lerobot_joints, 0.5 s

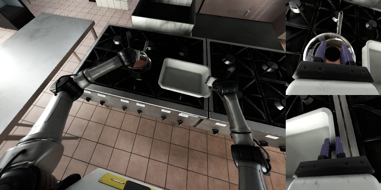R joints 41 37 -35 81 -148 53 30, 706 -343 136, 77 5 -64, -3 -99 -10, 16. L joints 63 34 -64 90 -159 64 58, 715 200 237, 84 3 -54, 3 -100 0, 40. Torso joints 486. Base. Camera 218 15 697, 40 11 -91, 26 -97 0
{"right_j1.pos": 40.7, "right_j2.pos": 36.8, "right_j3.pos": -34.5, "right_j4.pos": 80.6, "right_j5.pos": -147.8, "right_j6.pos": 52.5, "right_j7.pos": 29.6, "right_grip.pos": 17, "left_j1.pos": 62.5, "left_j2.pos": 34.0, "left_j3.pos": -63.8, "left_j4.pos": 90.0, "left_j5.pos": -159.1, "left_j6.pos": 64.0, "left_j7.pos": 58.4, "left_grip.pos": 43, "t1.pos": 485.6, "forward.pos": 0.0, "left.pos": 0.0, "turn_left.pos": 0.0}

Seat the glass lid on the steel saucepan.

{"right_j1.pos": 40.7, "right_j2.pos": 36.8, "right_j3.pos": -34.6, "right_j4.pos": 80.6, "right_j5.pos": -147.9, "right_j6.pos": 52.6, "right_j7.pos": 29.6, "right_grip.pos": 14, "left_j1.pos": 62.8, "left_j2.pos": 31.0, "left_j3.pos": -64.2, "left_j4.pos": 89.2, "left_j5.pos": -160.0, "left_j6.pos": 64.7, "left_j7.pos": 58.4, "left_grip.pos": 32, "t1.pos": 485.6, "forward.pos": 0.0, "left.pos": 0.0, "turn_left.pos": 0.0}
